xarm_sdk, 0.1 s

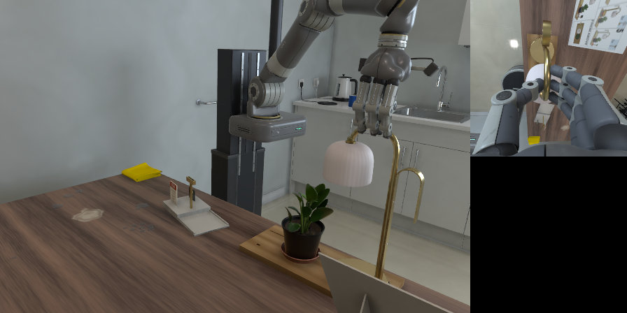R 679 -241 447, -1 -7 -100, 15 -99 7, 4, tips 0 -19 175, 30 11 178, 0 9 178, -30 10 178. Base. Camera 1103 -1027 616, -73 61 -29, 64 77 3
arm.set_servo_cartesian([679.2, -240.7, 447.1, 176.0, 0.9, 8.7])
arm.set_gripper_position(24)
arm.move_thumb(0.0, -18.5, 174.6)
arm.move_index(30.3, 10.9, 177.5)
arm.move_middle(0.0, 9.1, 177.7)
arm.move_ring(-30.3, 9.9, 177.7)
base.move(0.0, 0.0, 0.0)

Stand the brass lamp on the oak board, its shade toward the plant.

arm.set_servo_cartesian([677.4, -236.0, 448.0, 175.8, 1.1, 8.7])
arm.set_gripper_position(0)
arm.move_thumb(0.0, 4.5, 164.6)
arm.move_index(30.3, -2.7, 171.8)
arm.move_middle(0.0, -0.9, 173.4)
arm.move_ring(-30.3, -6.8, 169.8)
